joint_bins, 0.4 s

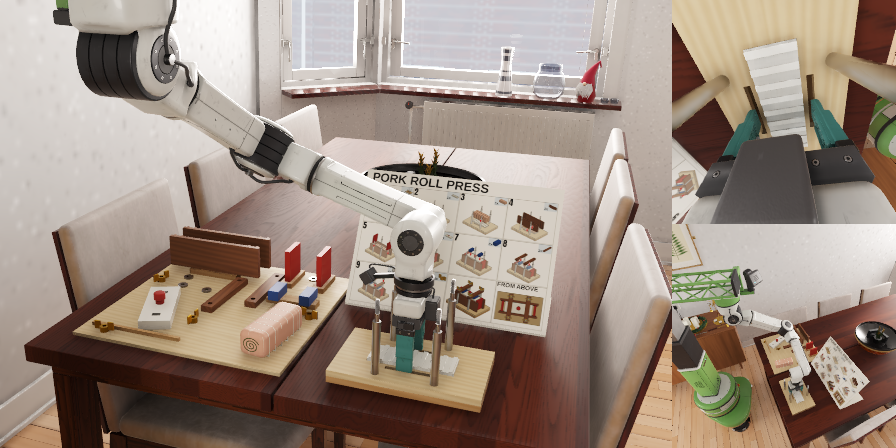R joints -13 60 105 83 -61 -73 -4, 683 -270 41, 0 0 -100, -96 -28 0, 74. Torso joints 519. Base. Camera -343 -820 694, 77 54 -33, 58 -82 2

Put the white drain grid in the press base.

128 128 128 128 128 128 128 98 128 128 128 128
